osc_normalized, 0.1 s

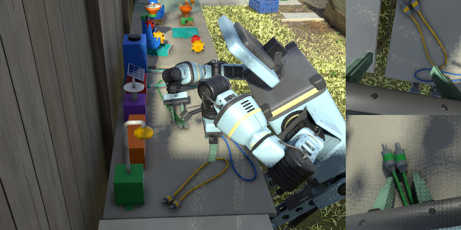R 505 -192 816, -12 58 -81, 98 19 -1, 35. L 430 335 1055, 0 0 -100, 0 -100 0, 110. Base. Camera 583 1312 1802, -3 -84 -54, -100 4 0

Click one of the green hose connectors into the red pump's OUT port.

[-0.005, 0.042, 0.000, 0.000, 0.000, 0.000, 0.37, 0.000, 0.000, 0.000, 0.000, 0.000, 0.000, -1.00, 0.000, 0.000, 0.000]
